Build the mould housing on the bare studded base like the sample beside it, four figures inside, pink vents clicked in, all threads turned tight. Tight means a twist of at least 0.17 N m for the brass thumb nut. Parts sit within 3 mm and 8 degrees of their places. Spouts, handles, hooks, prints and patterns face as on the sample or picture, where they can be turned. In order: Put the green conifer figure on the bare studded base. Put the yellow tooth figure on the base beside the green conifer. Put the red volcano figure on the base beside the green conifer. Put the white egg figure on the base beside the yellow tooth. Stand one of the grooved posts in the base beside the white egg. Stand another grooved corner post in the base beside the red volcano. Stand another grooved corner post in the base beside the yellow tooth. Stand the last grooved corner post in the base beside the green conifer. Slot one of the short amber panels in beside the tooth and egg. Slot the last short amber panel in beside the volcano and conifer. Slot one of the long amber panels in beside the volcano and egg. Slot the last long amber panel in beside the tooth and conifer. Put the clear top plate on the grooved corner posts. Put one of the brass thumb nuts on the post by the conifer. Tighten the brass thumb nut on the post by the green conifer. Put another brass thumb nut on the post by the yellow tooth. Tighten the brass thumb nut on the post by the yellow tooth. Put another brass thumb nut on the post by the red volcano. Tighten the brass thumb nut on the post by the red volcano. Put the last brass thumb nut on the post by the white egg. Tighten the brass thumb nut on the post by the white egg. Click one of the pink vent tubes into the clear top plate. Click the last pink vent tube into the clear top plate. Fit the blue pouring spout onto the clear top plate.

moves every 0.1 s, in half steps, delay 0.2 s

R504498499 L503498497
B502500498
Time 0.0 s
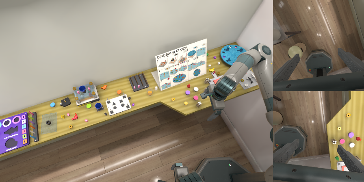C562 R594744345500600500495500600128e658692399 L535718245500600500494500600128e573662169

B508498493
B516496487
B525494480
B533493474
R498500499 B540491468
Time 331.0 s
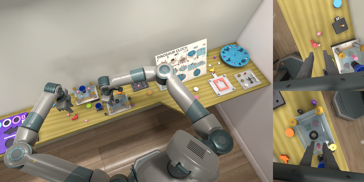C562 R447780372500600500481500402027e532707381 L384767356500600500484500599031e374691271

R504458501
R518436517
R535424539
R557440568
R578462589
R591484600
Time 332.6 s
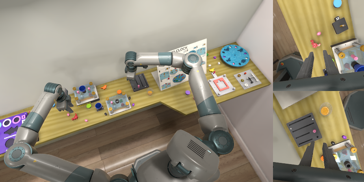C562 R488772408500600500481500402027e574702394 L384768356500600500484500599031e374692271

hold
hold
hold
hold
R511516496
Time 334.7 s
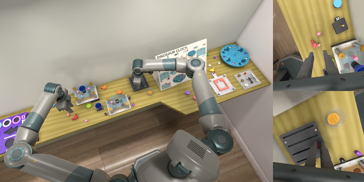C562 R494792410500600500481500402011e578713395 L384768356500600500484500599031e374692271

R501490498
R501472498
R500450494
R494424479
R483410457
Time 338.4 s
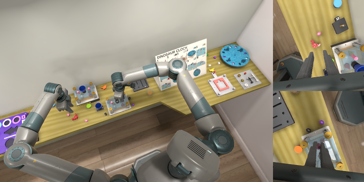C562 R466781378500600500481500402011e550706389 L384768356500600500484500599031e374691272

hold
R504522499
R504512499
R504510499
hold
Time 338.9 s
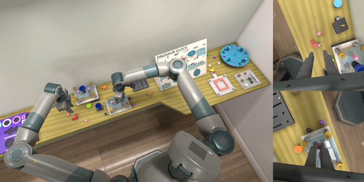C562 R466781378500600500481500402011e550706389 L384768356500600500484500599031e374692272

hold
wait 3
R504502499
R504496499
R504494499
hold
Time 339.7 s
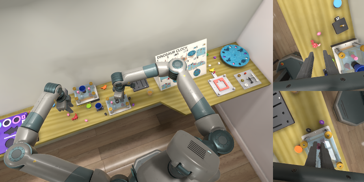C562 R466781378500600500481500402011e550706389 L384768356500600500484500599031e374691272

hold
hold
hold
hold
R502508499
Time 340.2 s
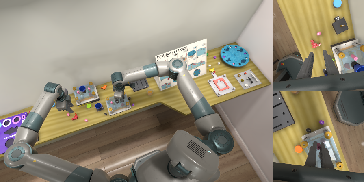C562 R466780378500600500481500402011e550706389 L384768356500600500484500599031e374691271

R502520499
R503532497
R503540497
R503542497
R503540497
R504526499
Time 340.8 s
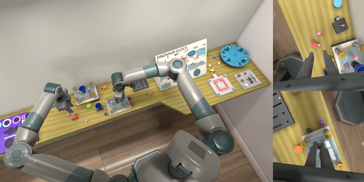C562 R466781379499600501480501402011e550706389 L384767356500600500484500599031e374691272

R504514499
R504510499
hold
hold
hold
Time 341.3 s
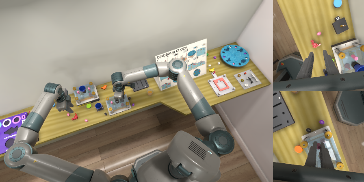C562 R466781379500600500481500402011e550706389 L384768356500600500484500599031e374692272

hold
hold
R503502497
R503496497 L502498499
R503494497
hold
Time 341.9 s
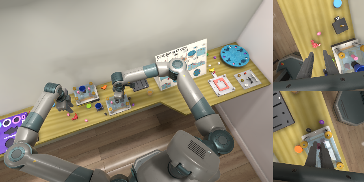C562 R466781379500600500481500402011e550706389 L384768356500600500484500599031e374691272

hold
hold
hold
hold
R502510499
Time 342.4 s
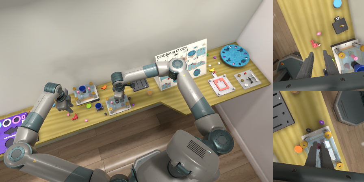C562 R466780378500600500481500402011e550706389 L384768356500600500484500599031e374691271

R502522499
R504536499
R504548499
R504550499
R504548499
R504530499
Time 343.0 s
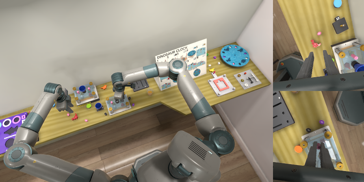C562 R466781378499600501480501402011e550707389 L384767356500600500484500599031e374691272

R504512499
R504508499
R504506499
hold
hold
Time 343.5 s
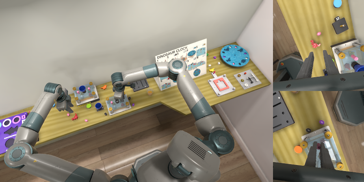C562 R466781378500600500481500402011e550707389 L384768356500600500484500599031e374692272

hold
hold
R504500499
R504494499
hold
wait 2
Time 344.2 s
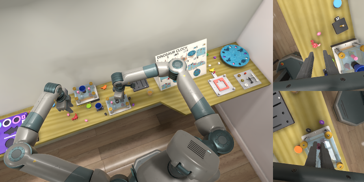C562 R466781378500600500481500402011e550707389 L384768356500600500484500599031e374691272

R504494499500500500510 L503496497500500500527
R504496499
hold
R501496498
R501482498 L502500499
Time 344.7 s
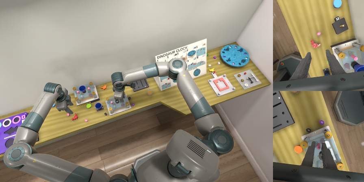C562 R466780379500600500481500402021e550706389 L384767356500600500484500599058e374691271

R506462498 L506500500
R525442499 L525502505
R552434501 L548504512
R585444511 L582506523
R610464525 L611510533
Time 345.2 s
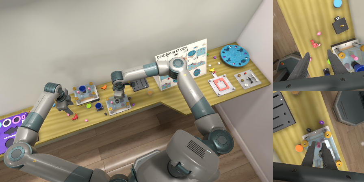C562 R467775378500600500481500402021e553702390 L385768356500600500484500599058e374691272

R626480541 L631512539
R630488550 L639516543
R629490559 L640516541e539498586
R628492561e626494507 L635516538e541498586
R624492564 L616514531e541498577
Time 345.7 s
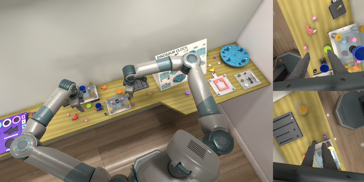C562 R488769385499600500481500402021e575700394 L406770363500600500484500599058e379691285

R618492564 L591510524
R599492555 L559506515
R576494544
R548496527
L504498499
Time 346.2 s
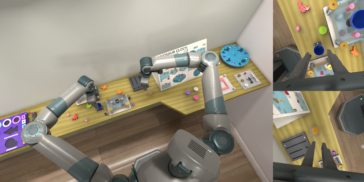C562 R510768397499600500481500402021e596699394 L425773369500600500484500599058e384691295

hold
hold
hold
hold
hold
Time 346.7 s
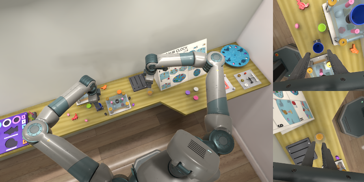C562 R514768399500600500481500402021e599699394 L426773369500600500484500599058e384691295

hold
R499498496 L499500498
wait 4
L494516495
L488536495
L486558494
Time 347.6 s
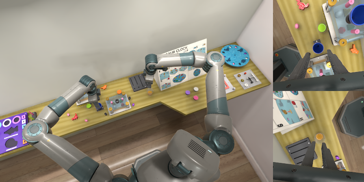C562 R514768399500600500481500402021e599699394 L425773369500600500484500599058e384691295

L488568495
L493562498
L498548499
L499528498501502502500
hold
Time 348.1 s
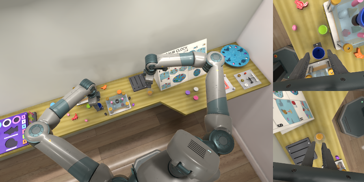C562 R514768399500600500481500402021e599699394 L423783368500600500484500599058e384696295

hold
hold
hold
L500498500500500500483
hold
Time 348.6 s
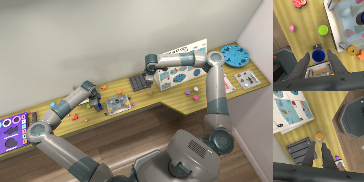C562 R514768399500600500481500402021e599699394 L423787368500600500485500599058e384698296

hold
hold
L501496498
L501490498
L501476498
L501460498
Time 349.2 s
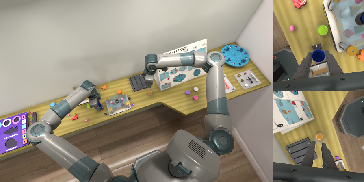C562 R514768399500600500481500402021e599699394 L423787369500600500485500599044e384698296

L503444497
L506428498e503462497
L517408501e509450503
L533394506e519442515
L564398512
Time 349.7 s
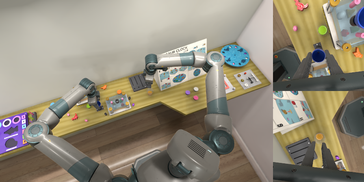C562 R514768399500600500481500402021e599699394 L423776369500600500485500599044e384693295

R502498499 L593416517
L617444520
L629470525
L629494523e564488579
L617512520
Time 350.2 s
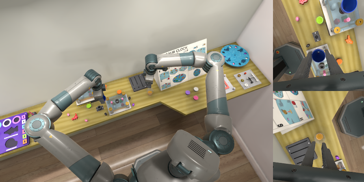C562 R514768399500600500481500402021e599699394 L440762372499600500485500599044e391684303

L586528513
L555536508
L526530502
hold
hold
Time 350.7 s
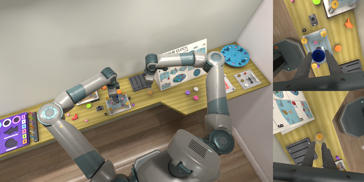C562 R514768399500600500481500402021e599699394 L456765375499600500485500599044e399684312

L501502498
hold
hold
hold
hold
L499500498
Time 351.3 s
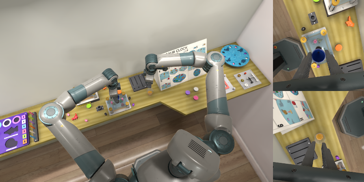C562 R514768399500600500481500402021e599699394 L456767375500600500485500599044e400686313

L499502498
L501506498
L501510498
L501512498
L501512498
hold
L499504496
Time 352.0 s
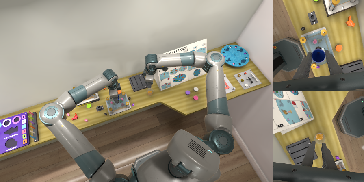C562 R514768399500600500481500402021e599699394 L456769375500600500485500599044e400687314

hold
hold
hold
hold
L501508498
L501518498
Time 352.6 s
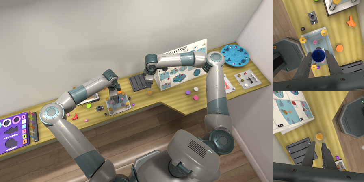C562 R514768399500600500481500402021e599699394 L456770375500600500485500599044e399687314

L501522498
L500520500
hold
hold
L501500498
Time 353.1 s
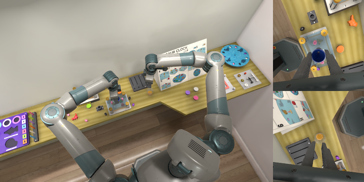C562 R514768399500600500481500402021e599699394 L456774375500600500485500599044e399689314

hold
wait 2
R499498498500500500540 L501498498502500499531
R499498498500500500540
R501498498500500500540
R501498498500500500539 L499494498500500500500
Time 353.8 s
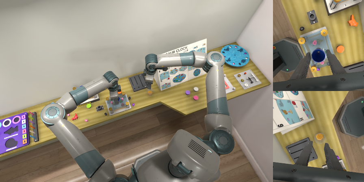C562 R514768399500600500481500402061e599699394 L456774375500600500485500599075e399689314

L499478498
L494460500
L468446512
L436442524
L404454536e482486476
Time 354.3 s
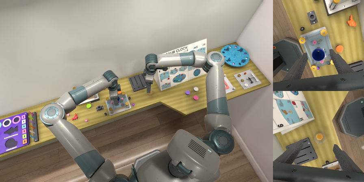C562 R514768399500600500481500402100e599699394 L455769376500600500485500599075e399687313

L386470544
L374482547
L373488550
L373492550
L378494546
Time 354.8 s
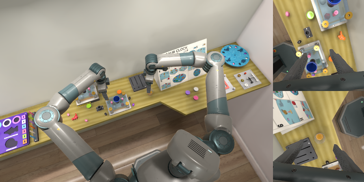C562 R514768399500600500481500402100e599699394 L435763384500600500485500599075e395686309

L397494538
L419494529
L451494517
L475496508
hold
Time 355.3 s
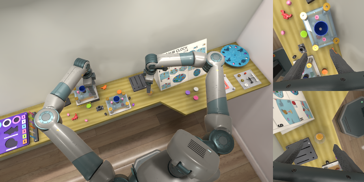C562 R514768399500600500481500402100e599699394 L416763392500600500485500599075e395689309

L498498501
hold
hold
hold
hold
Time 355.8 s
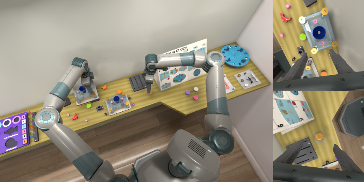C562 R514768399500600500481500402100e599699394 L415763392500600500485500599075e395689309

hold
hold
hold
hold
hold
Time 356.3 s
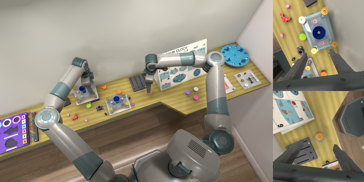C562 R514768399500600500481500402100e599699394 L415763392500600500485500599075e395689309

done
